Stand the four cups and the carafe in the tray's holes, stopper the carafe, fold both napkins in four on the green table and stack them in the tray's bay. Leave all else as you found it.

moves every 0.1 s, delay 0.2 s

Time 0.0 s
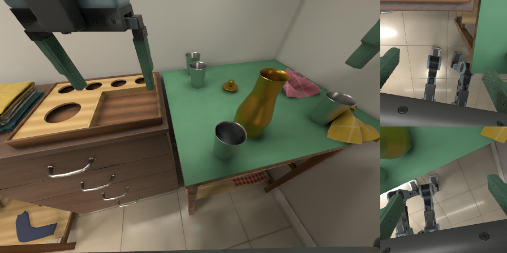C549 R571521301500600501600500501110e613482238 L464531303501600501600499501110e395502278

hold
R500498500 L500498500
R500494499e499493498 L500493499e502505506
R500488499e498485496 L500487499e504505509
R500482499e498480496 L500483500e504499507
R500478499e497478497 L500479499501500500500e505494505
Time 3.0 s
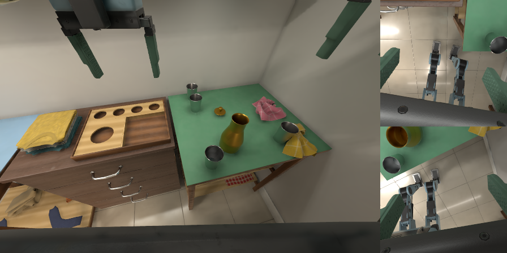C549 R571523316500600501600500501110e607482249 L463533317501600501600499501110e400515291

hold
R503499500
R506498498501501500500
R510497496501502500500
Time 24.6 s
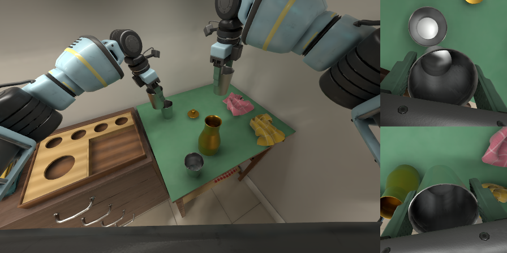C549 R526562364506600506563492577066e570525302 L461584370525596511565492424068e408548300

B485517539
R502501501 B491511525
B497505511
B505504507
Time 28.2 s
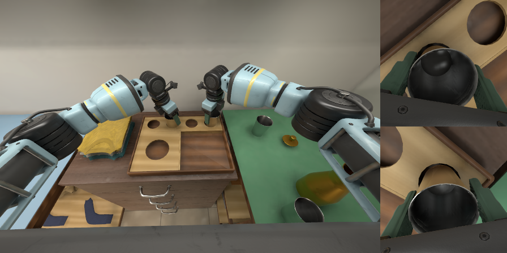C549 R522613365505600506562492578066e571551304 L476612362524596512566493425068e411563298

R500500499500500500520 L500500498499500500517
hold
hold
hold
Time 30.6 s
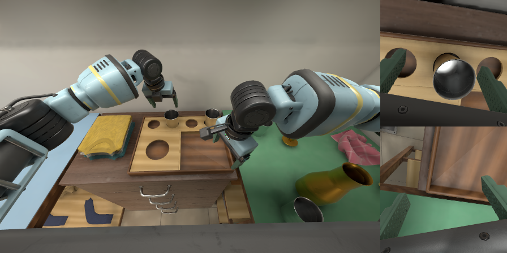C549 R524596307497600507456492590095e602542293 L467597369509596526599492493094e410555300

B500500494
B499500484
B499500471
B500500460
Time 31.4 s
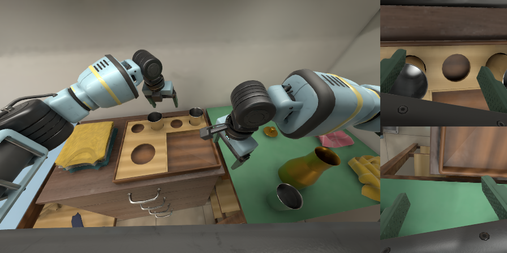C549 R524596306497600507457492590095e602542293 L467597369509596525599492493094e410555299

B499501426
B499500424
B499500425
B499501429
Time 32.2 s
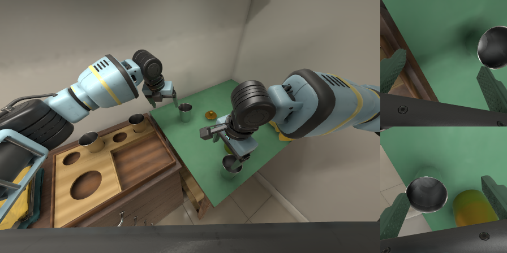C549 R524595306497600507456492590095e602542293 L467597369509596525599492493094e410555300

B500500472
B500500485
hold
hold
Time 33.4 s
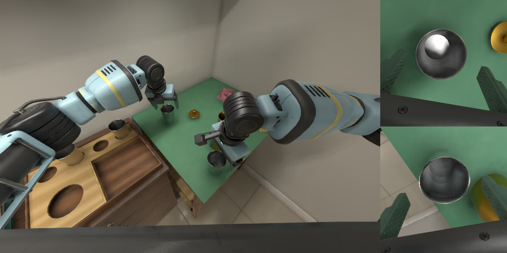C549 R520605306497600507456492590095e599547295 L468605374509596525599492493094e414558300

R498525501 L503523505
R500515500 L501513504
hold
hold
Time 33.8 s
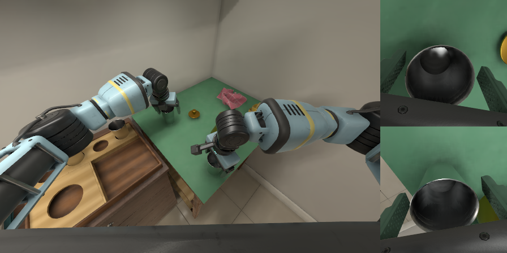C549 R519615307497600507456492590095e597554295 L469615377509596525599492493094e418563300

R500500500500500501463 L500500499500500500463
hold
R500500500500500500500 L500500500
hold
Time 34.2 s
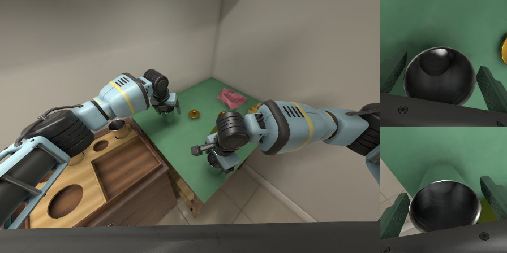C549 R519616307496600507457492590078e598554295 L469615377509596525599492493077e418563300

hold
hold
hold
hold
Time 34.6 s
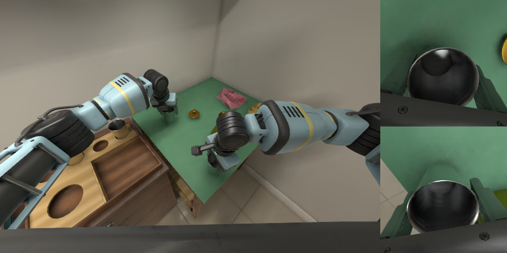C549 R519615307496600507457492590068e597554295 L469615377509596525599492493068e418563300

R500482500e500487501 L500483499
R500464500e500476502 L499467497500502500500
R500450500 L497463488500509500500
R500444500 L495469476500517500500e472487496
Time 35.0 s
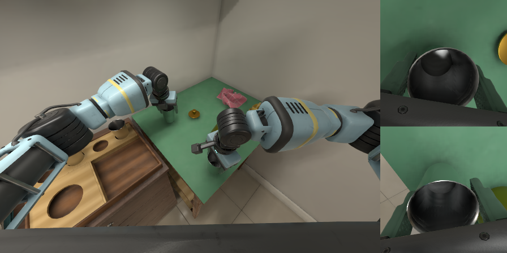C549 R519608307496600507457492590068e598548295 L469607376510596525599492491068e417559301

R500440501 L493473467500524499500
R500442502 L493479461499529499500
R500447506500502500500 L492483458499531500500
R501454513500506500500 L492482458499531500500
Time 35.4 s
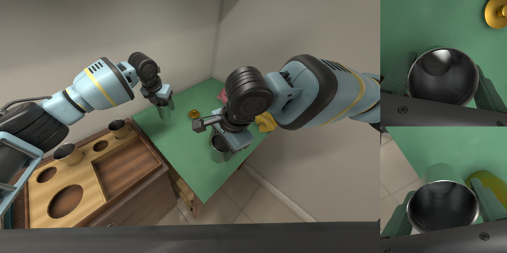C549 R519583307496600507457492590068e598536295 L466596363518596521591492459068e403556297

R502466524500511500500e493480500 L492482458499530500500
R503477536500516500500e492486502 L493483460499529500500
R504488547500521499500e488494505 L494487469499523500500
R504496555501524499500e484498507 L495491478499516500500
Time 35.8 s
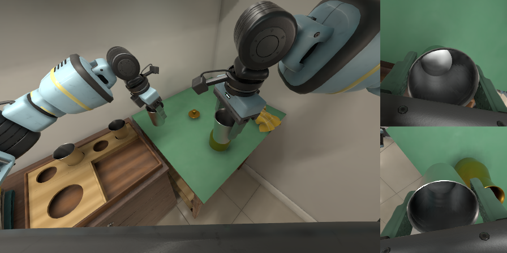C549 R520567317497600507471492595068e595527295 L463588345525596511564492423068e391555292

R505500559501526500500e481499509 L498496488500509500500
R506501560501527500500e478498509 L499498496500503500500
R505501560501527500500e472499510
R505502559501526499500e466499510
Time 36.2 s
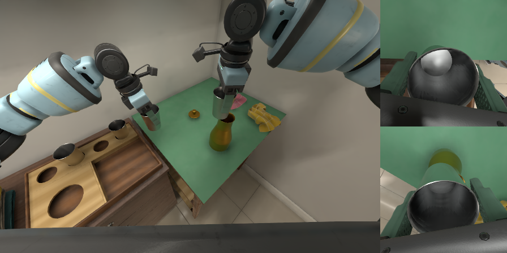C549 R522566341500600507509493599068e587527299 L462586339526596507551492414068e388554290

R505508552501523499500e466502509
R504517543502519500500e469506509
R502531529502513500500
R501540517501507500500
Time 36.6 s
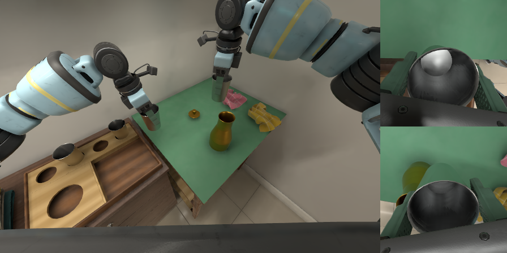C549 R524569364503600506543493590068e572528303 L462586339526596507551492415068e388554290

R501541507
R500530502
R500516500 L500499500
R500505499
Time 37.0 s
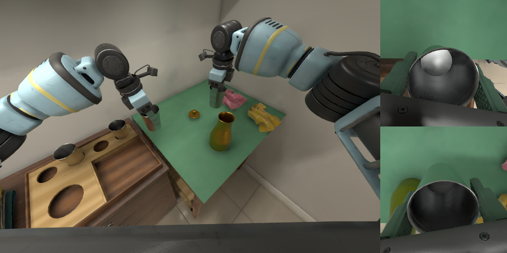C549 R525585368503600507548493587068e570536304 L462586339526596507551492415068e388554290

hold
hold
B500500501
B500501507
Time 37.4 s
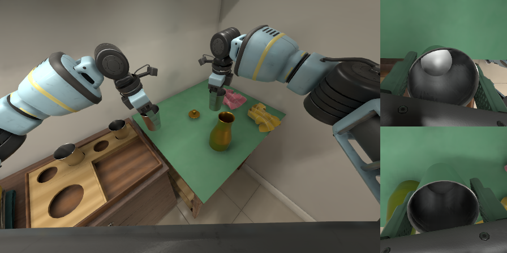C549 R525586368503600507548492587068e571537304 L462586339526596507551492415068e388554290

B501501517
B501502530
B501503542
B502504552
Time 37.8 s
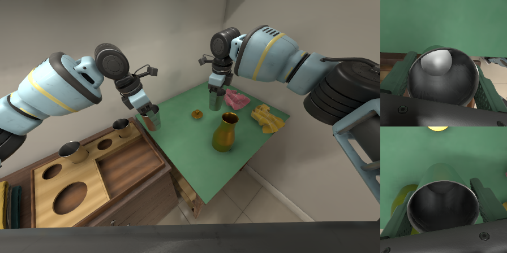C549 R525586368503600507548493587068e570537304 L461586339526596507551492415068e388554290

B502505560
B502506567
B503506572
B503506575
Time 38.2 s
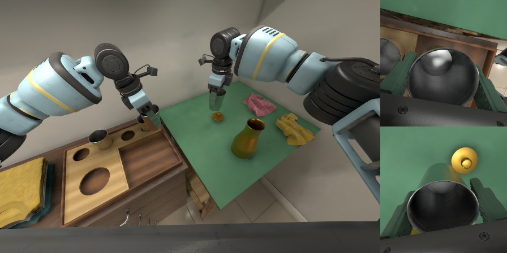C549 R525586368503600507548493587068e570537304 L461586339526596507551492415068e388554290

B502506575
B502506574
B502506570
B502505565
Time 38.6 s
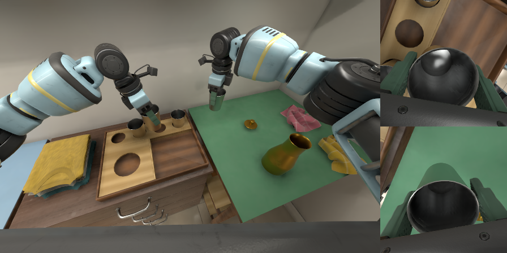C549 R525586368503600507548493587068e570537304 L462586339526596507551492415068e388554290

B502504557
B502504548
B502503538
B501502526
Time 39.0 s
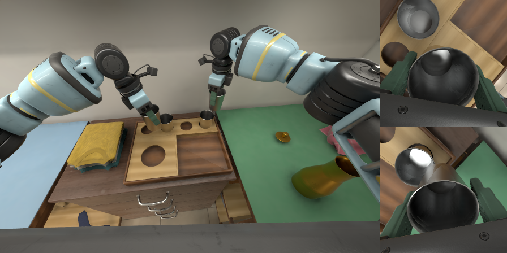C549 R525586368503600507548493587068e570537304 L462586339526596507551492414068e388554290

B500501514
hold
hold
hold
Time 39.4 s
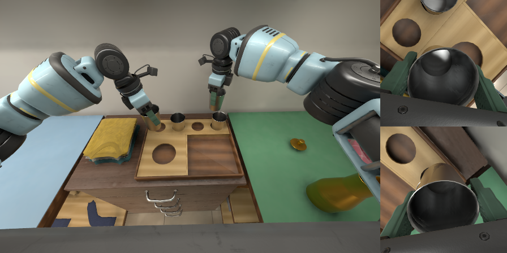C549 R525586368503600507548492587068e571537304 L462586339526596507551492414068e388554290

hold
hold
hold
hold
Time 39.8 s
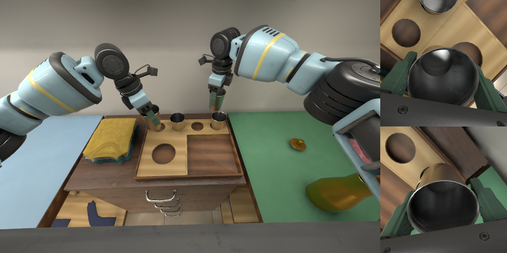C549 R525586368503600507548493587068e571537304 L462586339526596507551492415068e388554290

R485500493 L498510513
R469500486 L496520526
R459503482500499499500 L494527534500499500500
R460508482 L494528535
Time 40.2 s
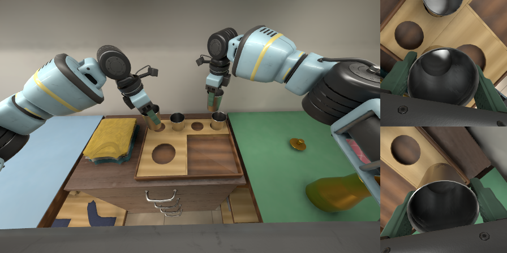C549 R518586365503600507548492587068e568537305 L461590344526596506551492414068e390556291

R472523486 L496528525
R487536493e494516501 L498526514501499500500
R496537497e499516500 L499526506
R499531499e500515500 L500525501
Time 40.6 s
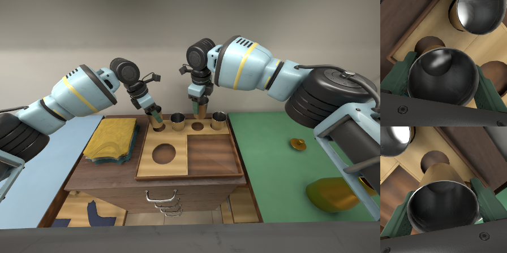C549 R506596360504600507548492588068e562542305 L459603356526596507552492415068e396561293

R500528500e501514499 L500524499
R500527500 L500521500
R500524500 L500514498
R500521500
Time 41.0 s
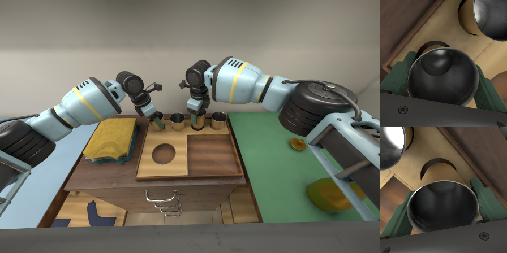C549 R505609360504600507548492588068e561549305 L459613356526596508553493415068e396565292

R500512499
hold
hold
R500502499500500500518 L500501498499500500518
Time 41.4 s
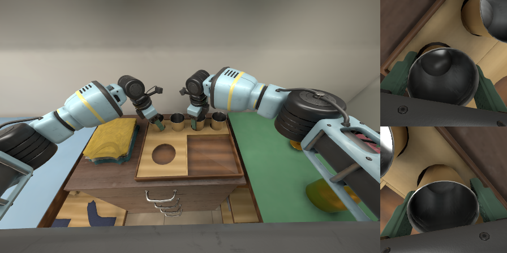C549 R505614360504600507548492588068e561552305 L459614356526596508553493415068e396566292

hold
hold
hold
hold
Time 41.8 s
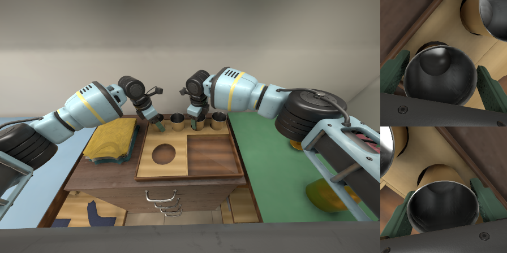C549 R505614360504600507548492587068e561552305 L459614356526596507552492415086e396566292

L500499501
R500497500 L499497500
R500484499 L496486499
R499469498 L492472498500500500497
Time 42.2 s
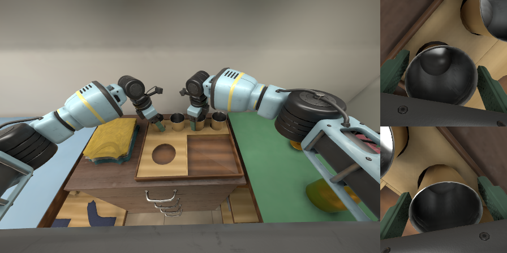C549 R505615359504600507548492588086e561552305 L459614356526596507552492415086e396566292

R496458495500499500500 L488462497499499501500e490479500
R492455490499497500500e501474500 L484460496499497502487
R484462478498494500500 L476471496497490506500
R475471466498490501500 L468486495494483510487
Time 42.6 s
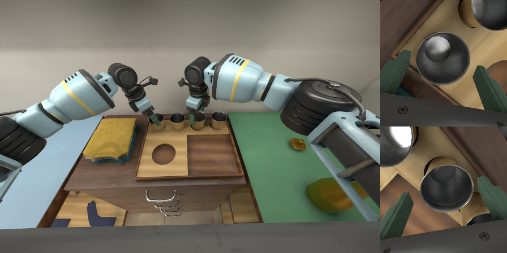C549 R504598357503600507546492589086e562543305 L454599355524597507554493416071e392558292

R470477460498488501500 L464495495493480512500
R470478460498488500500 L465496495494480512494
R469478459497488500500e486488499 L472497495495484510500
R469478459497488501503e483487499 L481498497496489507500
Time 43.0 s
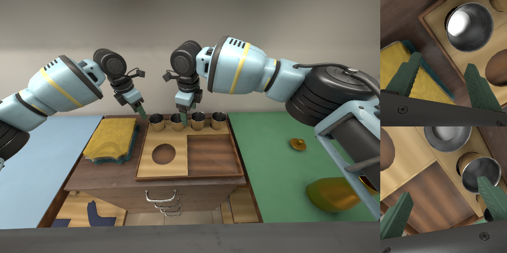C549 R492587341502600505530495595086e560538305 L439595352507600503576497436052e389553291

R470478460497488501500e483488498 L491499499498494504500
R473480463497489501500e480489498
R478484471498491501500
R484489479499494500500 L500500500
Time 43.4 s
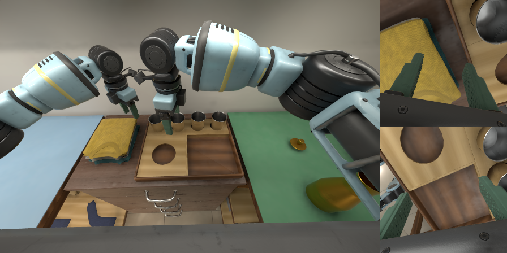C549 R479577323500600501513499599089e553532304 L434594352500600500583500444052e388552291

R492496489499497500500
hold
hold
L500500500
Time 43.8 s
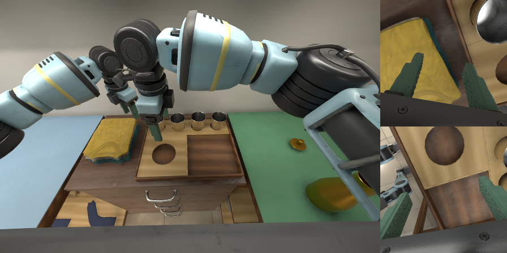C549 R474574318500600500507500600089e549531304 L434594352500600500583500444052e388552291

R500500500
B498498498
B491493491
B482486481
